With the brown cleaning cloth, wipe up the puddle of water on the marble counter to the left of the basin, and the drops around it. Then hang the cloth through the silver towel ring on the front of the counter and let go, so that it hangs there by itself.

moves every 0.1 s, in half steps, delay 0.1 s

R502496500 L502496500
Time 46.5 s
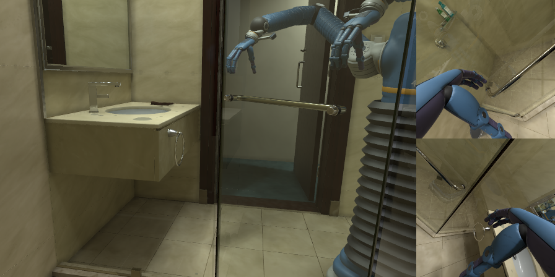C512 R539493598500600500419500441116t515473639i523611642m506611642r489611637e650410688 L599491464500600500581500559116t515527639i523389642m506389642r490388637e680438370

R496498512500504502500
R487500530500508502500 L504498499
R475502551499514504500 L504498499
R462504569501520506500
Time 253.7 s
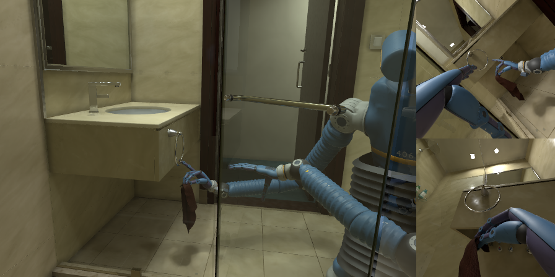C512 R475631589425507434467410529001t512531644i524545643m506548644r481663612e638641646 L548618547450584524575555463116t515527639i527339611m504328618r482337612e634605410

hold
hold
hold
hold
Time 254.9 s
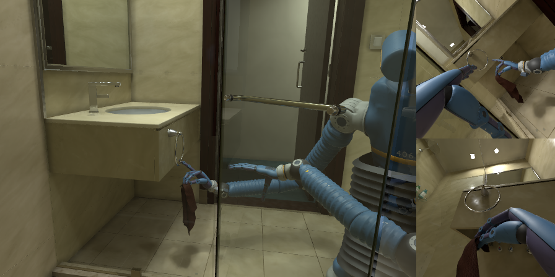C512 R475631589425507434467410529001t512531644i524545643m506548644r481663612e638641646 L548618547450584524575555463116t515527639i527339611m504328618r482337612e634605410

hold
hold
hold
hold
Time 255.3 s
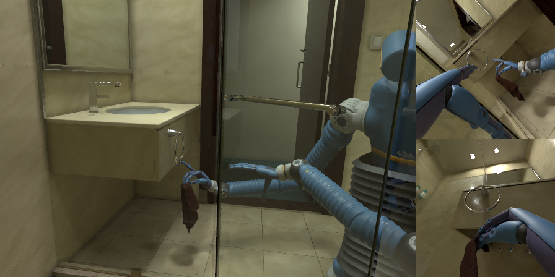C512 R475631589425507434467410529001t512531644i524545643m506548644r481663612e638641646 L548618547450584524575555463116t515527639i527339611m504328618r482337612e634605410

hold
hold
hold
hold
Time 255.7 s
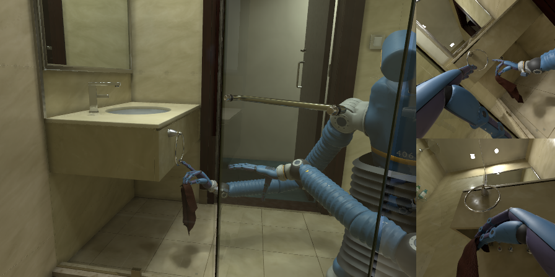C512 R475631589425507434467410529001t512531644i524545643m506548644r481663612e638641646 L548618547450584524575555463116t515527639i527339611m504328618r482337612e634605410

hold
hold
hold
hold
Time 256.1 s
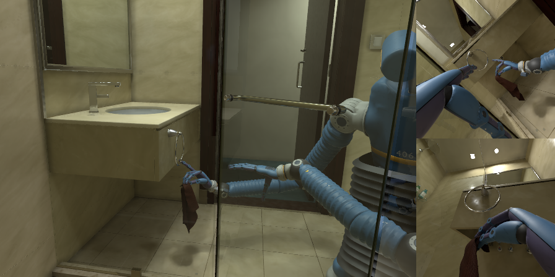C512 R475631589425507434467410529001t512531644i524545643m506548644r481663612e638641646 L548618547450584524575555463116t515527639i527339611m504328618r482337612e634605410

hold
hold
hold
hold
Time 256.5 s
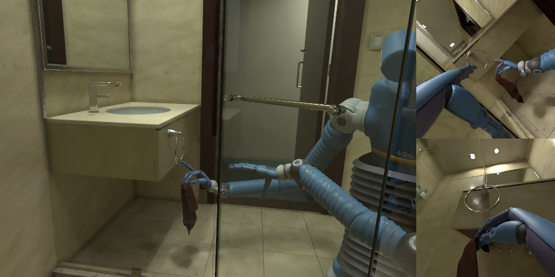C512 R475631589425507434467410529001t512531644i524545643m506548644r481663612e638641646 L548618547450584524575555463116t515527639i527339611m504328618r482337612e634605410

hold
hold
hold
hold
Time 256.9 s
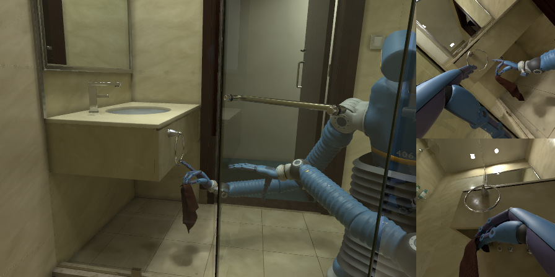C512 R475631589425507434467410529001t512531644i524545643m506548644r481663612e638641646 L548618547450584524575555463116t515527639i527339611m504328618r482337612e634605410

hold
hold
hold
hold
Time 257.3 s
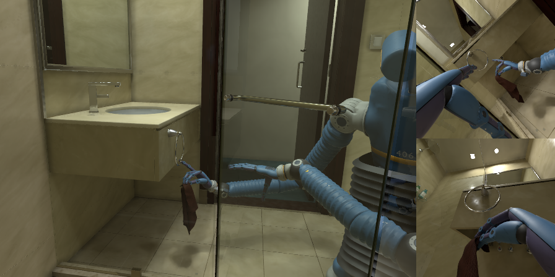C512 R475631589425507434467410529001t512531644i524545643m506548644r481663612e638641646 L548618547450584524575555463116t515527639i527339611m504328618r482337612e634605410

hold
hold
hold
hold
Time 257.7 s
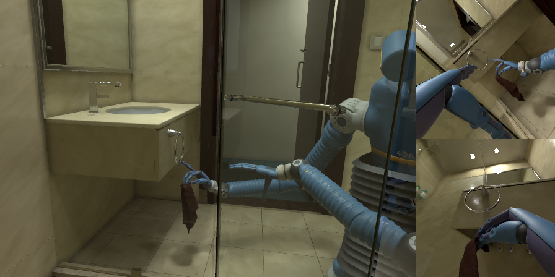C512 R475631589425507434467410529001t512531644i524545643m506548644r481663612e638641646 L548618547450584524575555463116t515527639i527339611m504328618r482337612e634605410

hold
hold
hold
hold
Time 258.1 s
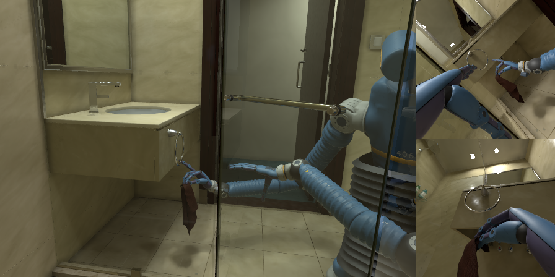C512 R475631589425507434467410529001t512531644i524545643m506548644r481663612e638641646 L548618547450584524575555463116t515527639i527339611m504328618r482337612e634605410

hold
hold
hold
hold
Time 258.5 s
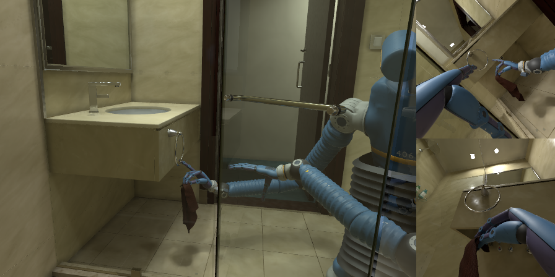C512 R475631589425507434467410529001t512531644i524545643m506548644r481663612e638641646 L548618547450584524575555463116t515527639i527339611m504328618r482337612e634605410

hold
hold
hold
hold
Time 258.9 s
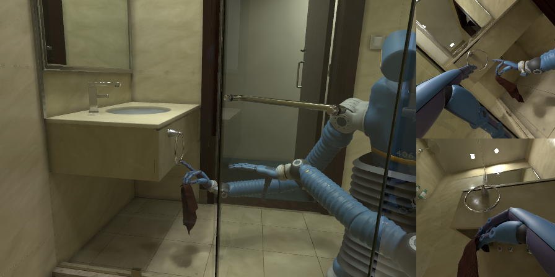C512 R475631589425507434467410529001t512531644i524545643m506548644r481663612e638641646 L548618547450584524575555463116t515527639i527339611m504328618r482337612e634605410

hold
hold
hold
hold
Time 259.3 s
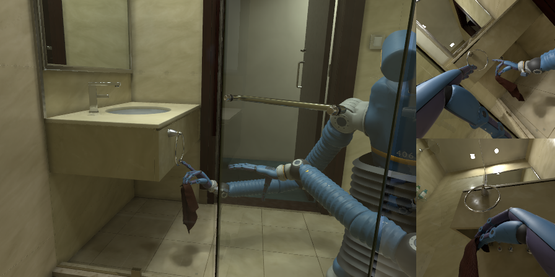C512 R475631589425507434467410529001t512531644i524545643m506548644r481663612e638641646 L548618547450584524575555463116t515527639i527339611m504328618r482337612e634605410

hold
hold
hold
hold
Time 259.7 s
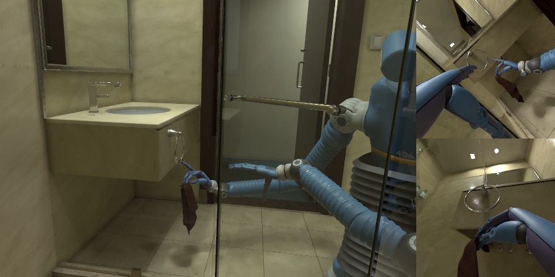C512 R475631589425507434467410529001t512531644i524545643m506548644r481663612e638641646 L548618547450584524575555463116t515527639i527339611m504328618r482337612e634605410

hold
hold
R502496500502502500500
R497498495508506501500
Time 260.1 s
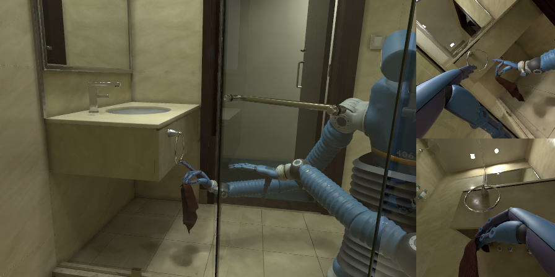C512 R475631589425507434467410529001t512531644i524545643m506548644r481663612e638641646 L548618547450584524575555463116t515527639i527339611m504328618r482337612e634605410

R491502492514510502500
R486506489522514504500
R482512487526518504500
R480512485527522507500
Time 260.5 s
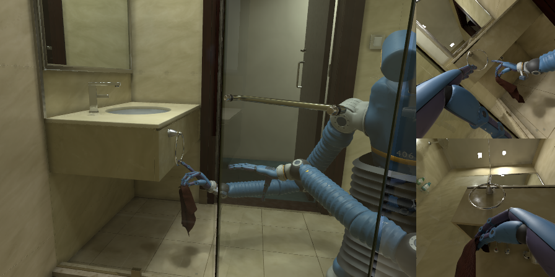C512 R472634588419513442470407520001t512531644i524545643m506548644r481663612e638643643 L548618547450584524575555463116t515527639i527339611m504328618r482337612e634605410

R480512485527522507500
R478510486528520505500
R480508487528520505500
R482502485528522505500
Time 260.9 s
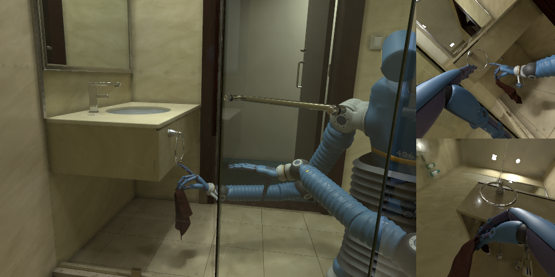C512 R466638586410521461477403502001t513531644i524545643m506548644r481663612e637651630 L548618547450584524575555463116t515527639i527339611m504328618r482337612e634605410

R484490485524520502500
R490460486514514500500
R504438487506510499500 L500496502
R532446489 L488496508
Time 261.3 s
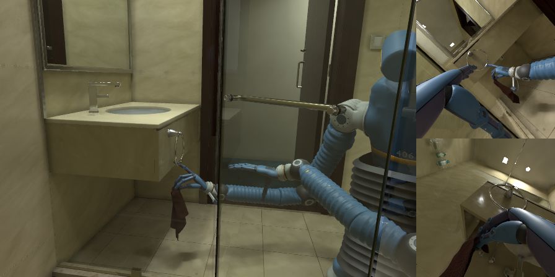C512 R463634584407524474477403494001t513531644i524545643m506548644r481663612e636655623 L548618547450584524575555463116t515527639i527339611m504328618r482337612e634605410

R558464491 L473498516500502498500
R572474494 L456498523
R572470494 L444498529e469486539
R569464497 L438498534e466482545
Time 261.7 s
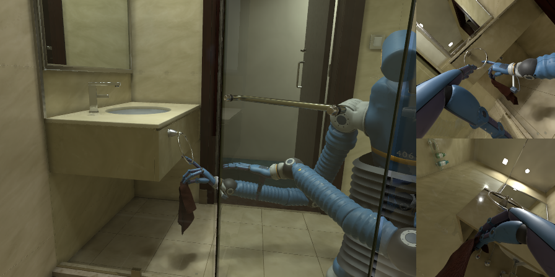C512 R477626582406525475476403494001t513531644i524545643m506548644r481663612e649657621 L539619552452584524575554462116t515527639i527339611m504328618r482337612e629603416

R565460497 L434496534500502500500
R557460497 L432492533
R547466500 L432492531
R536472500r501500500 L430490529e467478551
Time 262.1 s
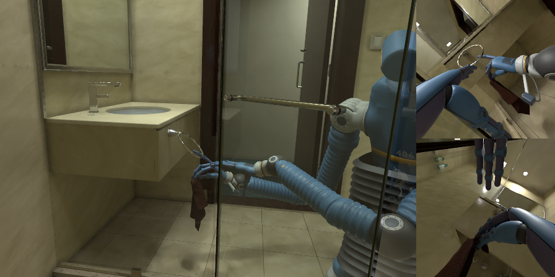C512 R488619581406525475476403494001t513531644i524545643m506548644r481663612e657657622 L526619558453584525575554462116t515527639i527339611m504328618r482337612e624599424

R529476499 L431486527e467472549
R516484499 L439482524e472474544
Rr501501499 L450482520e477480539
L461482514e483484532
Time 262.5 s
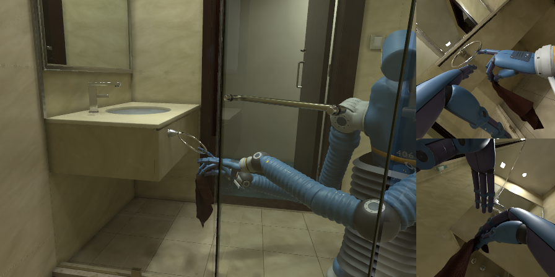C512 R493616581406524475476403494001t513531644i524545643m506548644r482662612e662656623 L512616564453584525575554462116t515527639i527339611m504328618r482337612e617593434

R502496502 L472484510e488488524
R509506518 L487488506e493494515
R516520539r499500501
R522528562r498499501
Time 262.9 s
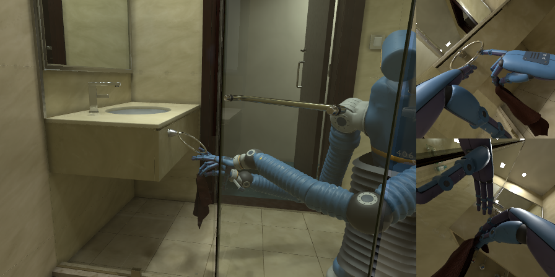C512 R494619585406524475477403494001t513531644i524545643m506548644r483664611e665655626 L507615566452584525575554462116t515527639i527339611m504328618r482337612e614590438

R523524583
R514498596500500502500r500501498 Li499500501
R503468602499500504500r501501499
R496444597499500504500
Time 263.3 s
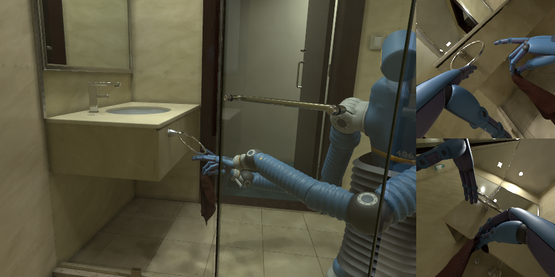C512 R497620602406523475478403494001t513531644i524545643m506548644r481663612e670649635 L507615566452584525575554462116t515527639i527339611m504328618r482337612e614590438

R494428586499500506500
R493410564499502506500 Li500498496
R493398539499502508500 Li501495493
R493388519499502508500 Li502495493
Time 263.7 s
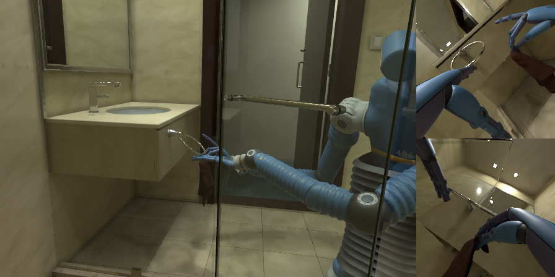C512 R496602619405519474482402495001t513531644i524545643m506548644r482663612e667639651 L507615566452584525575554462116t515527639i527338609m504328618r482337612e614590438

R493384507499500508500 Li502497496
R494382501499500508500 Li502502501
R494384501499500508500 Li501505506
R494384501497502508500 Li500508509
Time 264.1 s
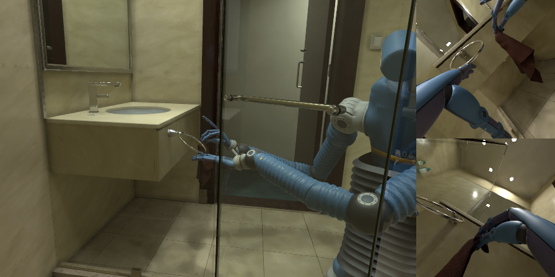C512 R494578620404514474487401496001t513531644i524545643m506548644r482663612e659635655 L507615566452584525575554462116t515527639i529338609m504328618r482337612e614590438

R492384501497502508500 Li498507509
R494384501499500508500 Li497506507
R494384501499500508500 Li496502503
R494382501499500508500 Li499496496m500500499
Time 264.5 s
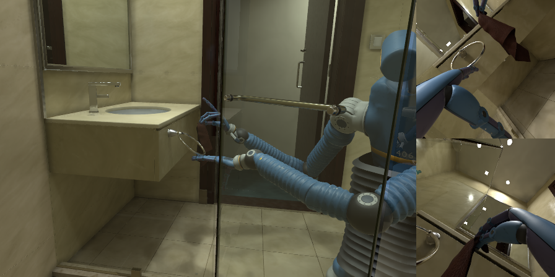C512 R491554621404509474492400497001t513531644i524545643m506548644r482663612e647631659 L507615566452584525575554462116t515527639i526346618m504328618r482337612e614590438

R494382501499500508500 Li501494494m500498496
R494384499499500508500 Li502495494m499496494
R491386492497502508500 Lm499497495
R488392476496502510500 Lm499499498
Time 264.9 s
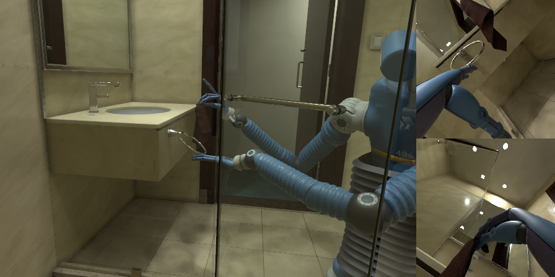C512 R489529620404504474497400499001t513531644i524545643m506548644r482663612e632625662 L507615566452584525575554462116t515527639i527340612m504325614r482337612e614590438

R484402453498500510500 Lm500501503
R477422429498500512500 Lm501505508
R476442411496500512500 Lm502505508
R477462407496500510500 Li501499499m501503504
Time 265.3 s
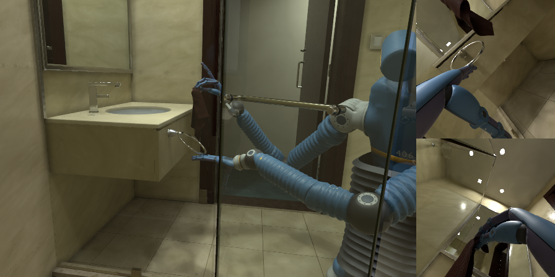C512 R485514609403497474503400500001t513531644i524545643m506548644r482663612e616625656 L507615566452584525575554462116t515527639i527340612m504328619r482337612e614590438

R480470412499500508500 Lm500499498
R484478424499500508500 Li501498498m500495493
R488482439499500506500 Li501499499m500494493
R491488456499500504500 L502496500
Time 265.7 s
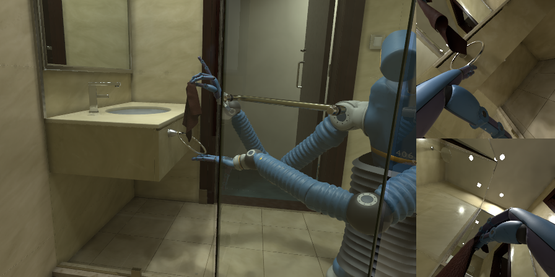C512 R480509591404491475509400502001t513531644i524545643m506548644r482663612e598631638 L507615566452584525575554462116t515527639i528338610m505330621r482337612e614590438

R495488471 Lm500494493
R498492486 Li499501501m500498497
Li499502502
Li498502501m500503503
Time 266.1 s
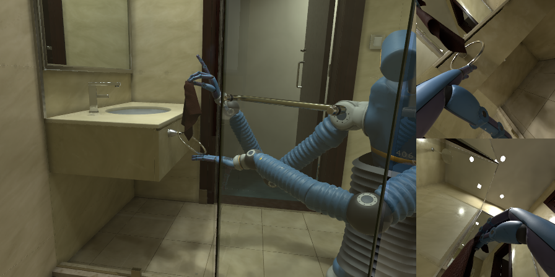C512 R479507586404490475510400502001t513531644i524545643m506548644r482663612e592633631 L507615566452584525575554462116t515527639i527340612m505325614r482337612e614590438

Lm500503503
Li499499498
R504496501 Li501497497
L500494500i502498498
